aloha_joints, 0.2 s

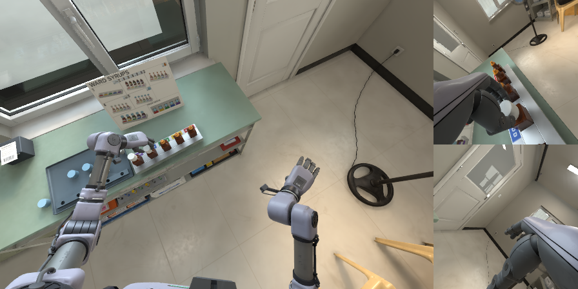R joints -26 7 135 139 58 -140, 389 -303 244, 37 -38 -85, 75 -42 52, 96, tips 15 -12 123, 26 105 124, 5 106 125, -16 106 122, -40 102 103. L joints 5 31 88 61 -73 -58, 460 386 130, 0 1 -100, -60 80 1, 26, tips 15 -26 124, 22 -67 125, 5 -67 125, -12 -42 56, -28 -40 51. Torso joints 609. Base. Camera 215 6 916, 36 4 -93, 10 -99 0
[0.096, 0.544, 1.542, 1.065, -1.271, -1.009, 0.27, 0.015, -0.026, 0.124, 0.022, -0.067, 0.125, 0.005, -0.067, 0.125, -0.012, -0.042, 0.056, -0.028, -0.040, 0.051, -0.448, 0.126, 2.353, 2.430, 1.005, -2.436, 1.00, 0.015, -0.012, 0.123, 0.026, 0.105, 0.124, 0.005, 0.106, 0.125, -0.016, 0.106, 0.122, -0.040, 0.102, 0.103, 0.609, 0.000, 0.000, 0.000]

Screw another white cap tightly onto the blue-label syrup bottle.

[0.291, 0.500, 1.311, 1.119, -1.589, -1.489, 0.12, 0.017, -0.046, 0.118, 0.021, -0.056, 0.123, 0.005, -0.056, 0.121, -0.011, -0.041, 0.056, -0.027, -0.040, 0.051, -0.447, 0.128, 2.353, 2.431, 1.007, -2.435, 1.00, 0.015, -0.012, 0.123, 0.026, 0.105, 0.124, 0.005, 0.106, 0.125, -0.016, 0.106, 0.122, -0.040, 0.102, 0.103, 0.609, 0.000, 0.000, 0.000]
